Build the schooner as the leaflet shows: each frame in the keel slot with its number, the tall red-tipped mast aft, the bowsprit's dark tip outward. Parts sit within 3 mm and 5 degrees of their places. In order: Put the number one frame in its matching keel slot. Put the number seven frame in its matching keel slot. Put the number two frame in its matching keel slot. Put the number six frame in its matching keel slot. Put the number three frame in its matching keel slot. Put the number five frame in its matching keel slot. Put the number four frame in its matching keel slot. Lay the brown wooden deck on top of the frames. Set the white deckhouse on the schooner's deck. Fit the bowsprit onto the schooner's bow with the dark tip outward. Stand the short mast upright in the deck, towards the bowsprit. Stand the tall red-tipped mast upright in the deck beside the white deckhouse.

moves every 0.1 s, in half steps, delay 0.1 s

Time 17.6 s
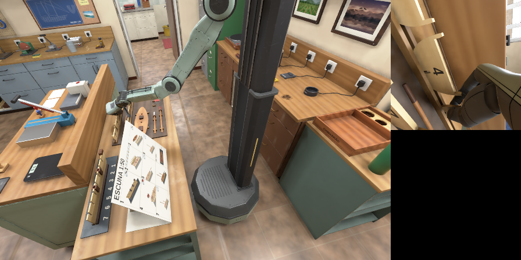C543 R349685503486577563402499480000t520545649i522566651m508552590r487548579e465608460

R500488500m500500496
R500474500t501515495i502484494m500500496r500500497
R502462499m500500496r500500497
R502452499m500500496r500500497
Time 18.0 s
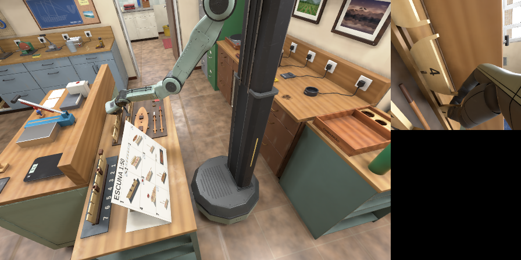C543 R349682503486577563402499480000t520547648i523565650m508552584r487548575e466609460

R500444500t503515495m500500496r500501497
R498440501m500500496r500501497
R500454500
R500468500m500501498r500501497
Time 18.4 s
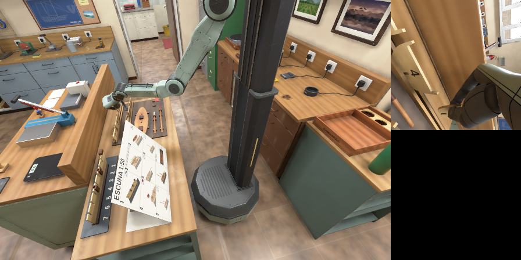C543 R349670503486577562402499479000t519547648i522565650m508552579r487549571e469611459

R500484500
Rm500502498r499501498
hold
Rr500502499
R500498497
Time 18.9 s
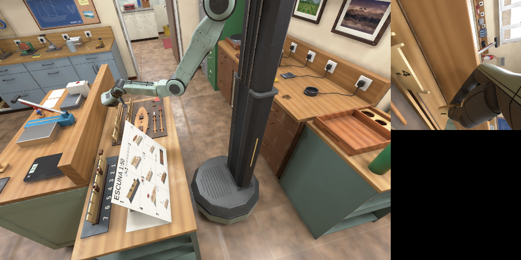C543 R349666503487577563402499480000t519547648i522565650m508554576r486551568e469611459

R504494485500494500500
R507490467500486500500
R513486445497478500500
R518480424496468501500
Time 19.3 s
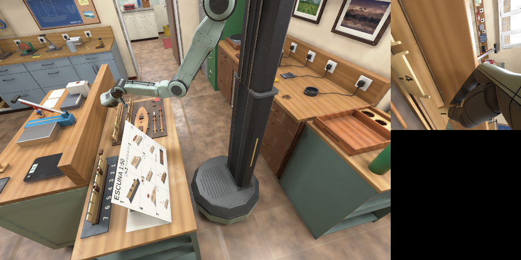C543 R350665497482577561404499473000t519547648i522565650m508554576r487552567e472613458

R520472404497460502500
R525470391496454501500
R525470383494452502500
R525472383494450502500
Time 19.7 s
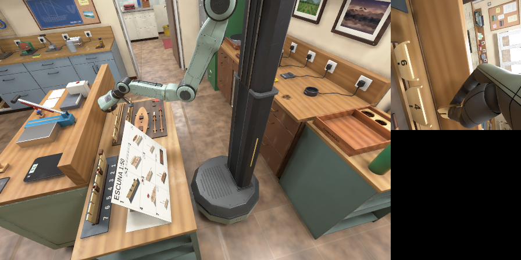C543 R354659475463578550417497444000t519547648i522565650m508554576r487552567e482618454

R523478382494448502500
R523484382494448502500
R522490380493450500500
R524496379493448500500
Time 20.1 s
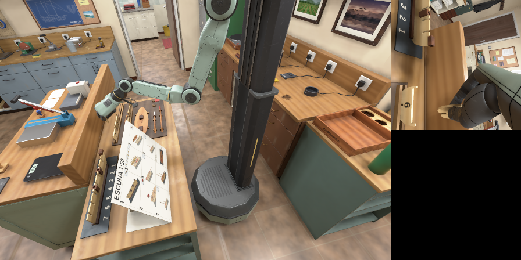C543 R359654448446579530444493418000t519547648i522565650m508554576r487552567e488621451

R524502379494448502500
R522506380494448502500
R521510381493448500500
R519512385493450500500
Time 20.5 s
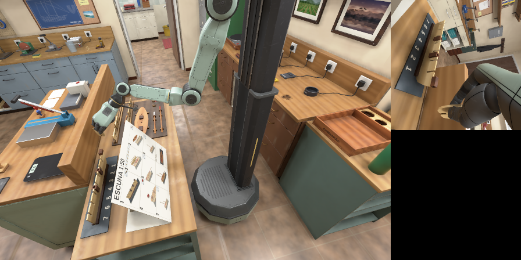C543 R364654421438578505479490403000t519547648i522565650m508554576r487552567e487620449

R515514398493456500500
R513516415496462501500
R511524442497472500500
R508530464497482500500
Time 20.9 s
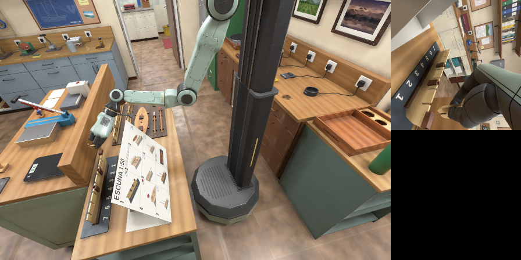C543 R367658399439578484510487401000t519547648i522565650m508554576r487552567e481618445

R504534482
R500530493t504515495
R500518497499498498500
hold
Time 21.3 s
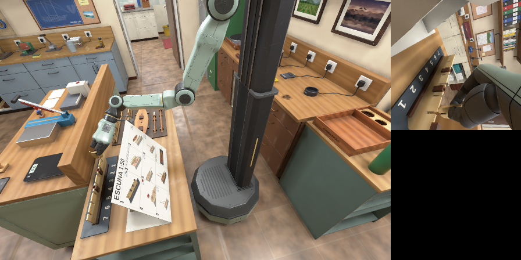C543 R368664396440578480515486402000t519547648i522565650m508554576r487552567e479617444

R501500502500500500500
hold
R500502500
R498510501
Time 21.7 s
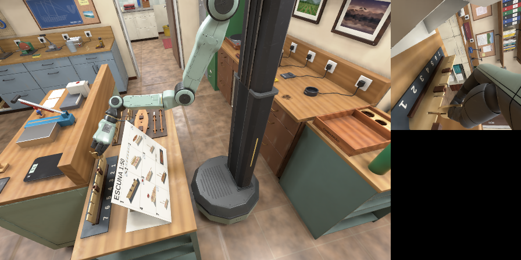C543 R368665396440578479515486402000t519547648i522565650m508554576r487552567e479617444

R500518503500498500500
R501524502
R501526502
R500524500
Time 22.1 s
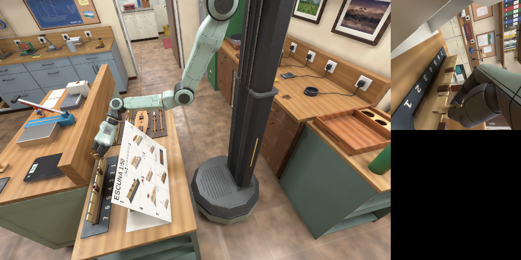C543 R368669396441578479516486402000t519547648i522565650m508554576r487552567e478616445

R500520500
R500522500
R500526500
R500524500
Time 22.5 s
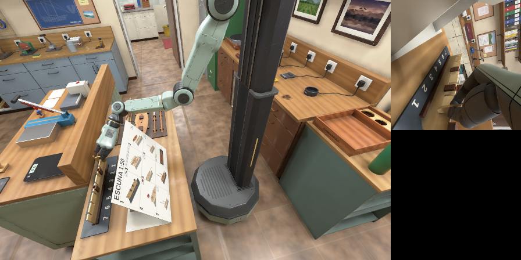C543 R368674396441578479516486402000t519547648i522565650m508554576r487552567e477616445

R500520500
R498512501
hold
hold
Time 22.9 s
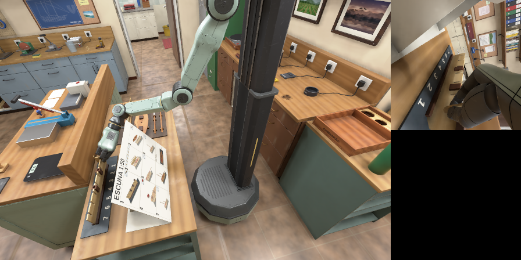C543 R368678396441578479516486402000t520547648i522565650m508554576r487552567e476616444

hold
R502504499
R500508500
R500510500
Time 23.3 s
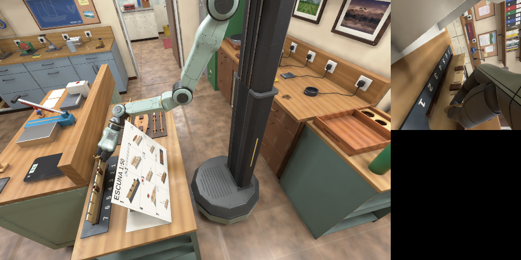C543 R368678396441578479516486402000t520547648i522565650m508554576r487552567e476616444

R500510500
R500510500
R500510500
R500508500
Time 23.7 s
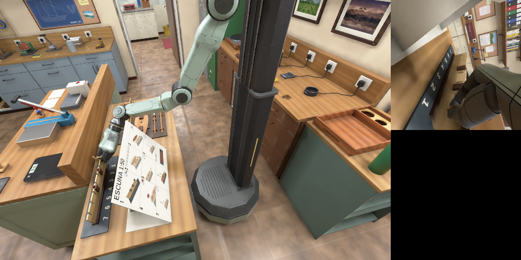C543 R368681396441578479516486402000t520547648i522565650m508554576r487552567e475615444

hold
hold
hold
Rt501508498i501492498
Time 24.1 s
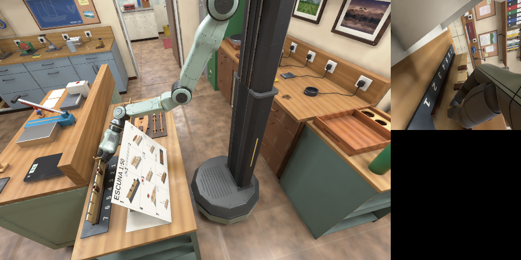C543 R368681396441578479516486402000t520547648i522565650m508554576r487552567e475615444

Rt500501500i500499500
Rt500499500i500501500
hold
Rt500499499i500501499
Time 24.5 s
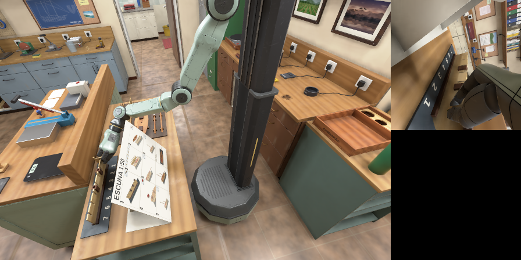C543 R368681396441578479516486402000t519545649i522567651m508554576r487552567e475615444

hold
Rt500495500i499505500m500500501r500500501
Ri499506500m500500502r500498505
Rt500497500i499504500m500498508r500498506
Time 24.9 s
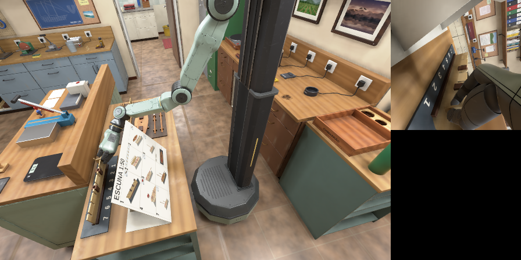C543 R368681396441578479516486402001t519542648i521570650m508554576r487552568e475615444

Ri500501500m500498510r500499506
Rm500500506r500499506
Rm500501504r500499506
Rm500500503r500499504
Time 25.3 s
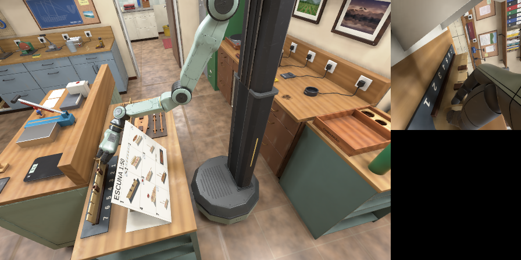C543 R368681396441578479516486402003t519540648i521572650m508553585r487550576e475615444

Rm500500503r500499502
Rm500500503
Rm500500504
hold
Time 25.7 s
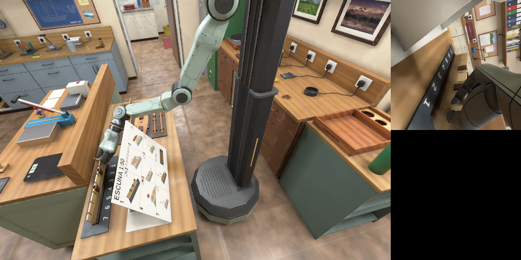C543 R368681396441578479516486402003t519540648i521572650m508553588r487548579e475615444

Rm499500503
hold
Rt500502501i500496500m500500501
Rt500504500i501495500
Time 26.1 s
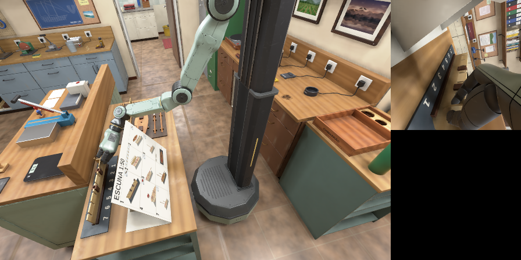C543 R368681396441577479516485402002t519540648i521572650m508552589r487548579e475615444

Rt500505500i501494500
Rt500505500i500497500m500501500
Rt500504500i500500499
Rt500500499i500497499
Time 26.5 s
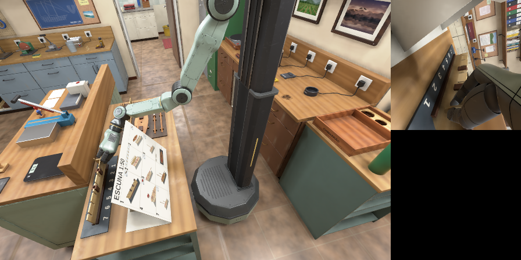C543 R368681396441578479516486402000t519545649i522567651m508552589r487548579e475615444

Rt500504498i501493498m500500499r500500499
Rt501507497i502489497m500500496r500500496
Rt501506499i502492498
Rt501506498i501493498m500500496r500500496
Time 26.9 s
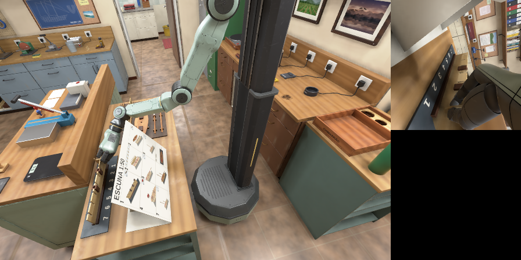C543 R368681396441578479516486402000t520546648i522565650m508553586r487548577e475615444

Rt500504499i500496499m500500496r500500497
Rm500500496r500500497
Rm500500497r500501498
Rt500502499i500498499m500500499r500501500
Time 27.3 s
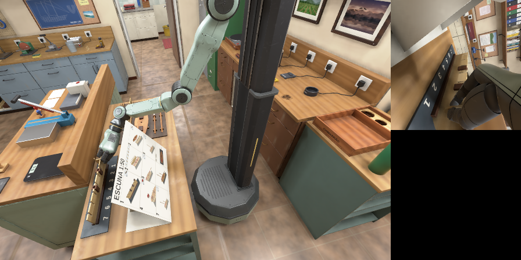C543 R368681396441578479516486402000t520545648i522565650m508553581r487549573e475615444

Rt501500500i500499500m500500502r500500502
Rt500499500i500501500
Rr500499501
Rt500499500i500501500
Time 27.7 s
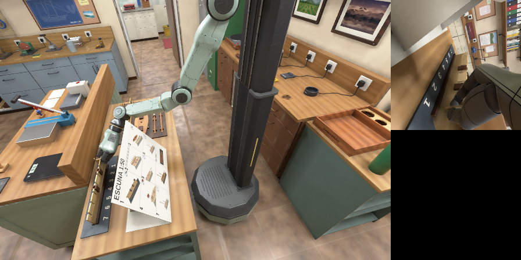C543 R368681396441578479516486402000t520544648i522567651m508553583r487549574e475615444

Rt500499500i500501500
Rt500496500i500504500
Rt500497500
Ri499504500m500500503r500500502
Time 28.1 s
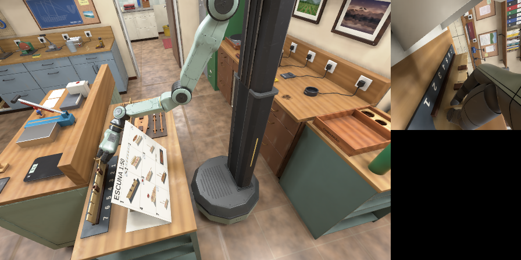C543 R368681396441578479516486402000t520542648i522569651m508553583r487548574e475615444

Rr500500504
R506494501504498502500m500500503r500500504
R511480502508496504500m500500503r500500503
R517464502514494505500
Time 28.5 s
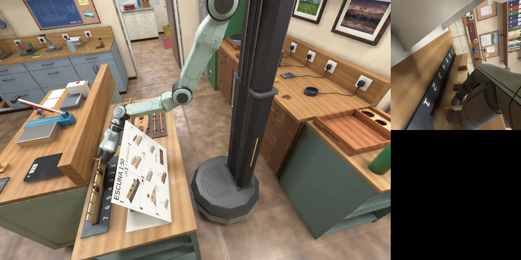C543 R369680396440577480517488402002t520541648i521572651m508553586r487548578e476615444

R522450503518494507500m500500502
R519446505515496506500m500500502
R510446507507500502500
R503456520500512497500r500500501
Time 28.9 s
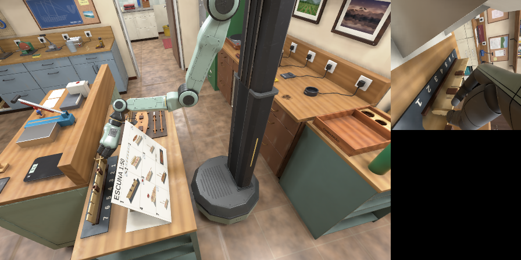C543 R373669397437577486521499402002t520541648i521572651m508553589r487548579e483619444

R498474544497526492500
R500488563494538489500
R501494577492546489500
R502496582492550489500
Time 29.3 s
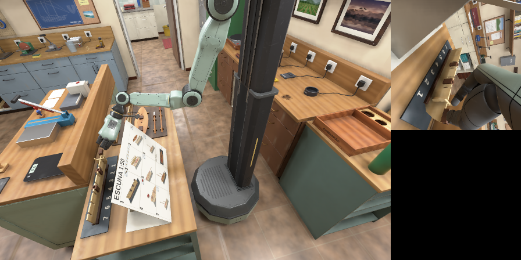C543 R373664408440580497499495400003t520541648i521572651m508553590r487548580e488621446

R500496583493552488500
R500496583492552486500
R499496581492550486500
R500496583493550488500
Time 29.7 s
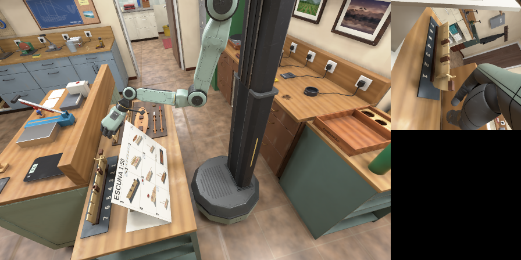C543 R373664428451586512460491409003t520541648i521572651m508553590r487548580e494623448

R498494584493552488500
R498494584493552488500
R498494584493550488500
R498496584493550488500
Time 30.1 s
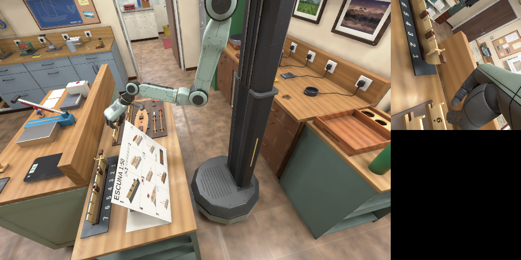C543 R374663447467592523428491431003t520541648i521572651m508553590r487548580e496623450

R497496585495550486500
R496498584495550486500
R496504581493548488500
R498522567494538489500
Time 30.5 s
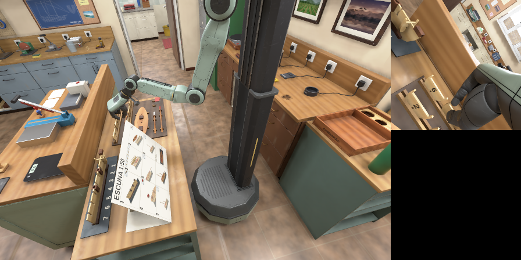C543 R374662465486595526407496463003t520541648i521572651m508553590r487548580e493622452

R499544548497526492500
R499554528499514496500
R500546513502506499500
R500526503
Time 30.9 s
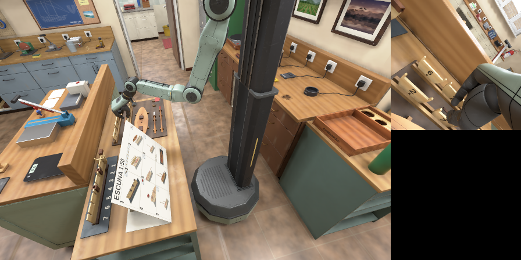C543 R374672475495597525402500480003t520541648i521572651m508553590r487548580e490621454

R500510500
R500502500
hold
hold
R500514500t500497500i500503499
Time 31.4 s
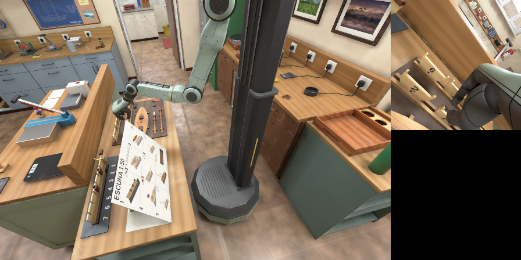C543 R374674475495597525402500480003t520541648i521572651m508553590r487548580e490621454

R498530501
R500536503t500497500i500503500
R498536504
R498534504
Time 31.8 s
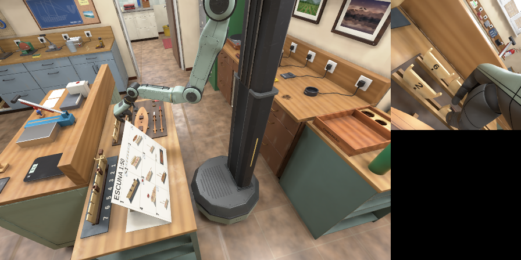C543 R374680475495597526402500480007t519537648i521575650m508553590r487548580e490621454

R500528503
R501514502
hold
R500500500
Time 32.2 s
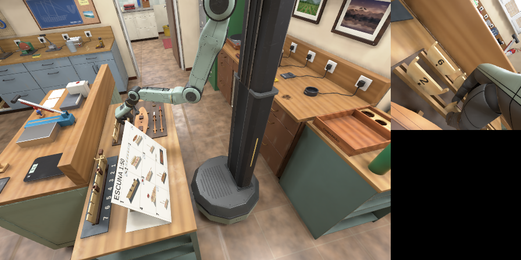C543 R374685476495597526402500480008t519537648i521575650m508553590r487548580e489621455

hold
Rt500501500i500498500
Rt500505500i500495500
Ri500495500
Rt500504500i500495500
